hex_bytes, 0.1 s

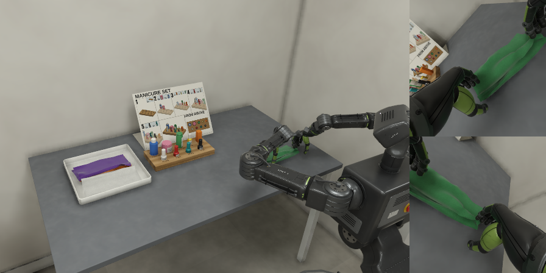R 549 927 1457, 3 100 -6, -53 7 84, 56, tips 15 11 124, 21 82 125, 4 83 125, -12 82 121, -27 84 109. L 367 927 1358, 2 100 -4, 39 -4 -92, 56, tips 15 -11 125, 21 -82 126, 4 -82 125, -12 -83 121, -28 -85 109. Base. Camera 967, 2 51 86, 100 -5 0

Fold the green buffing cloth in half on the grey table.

80080080080080080069D8008008008008008008008008008008008008008008007FF8098048008008006A5800800800800800800800800800800800800800800800800800800
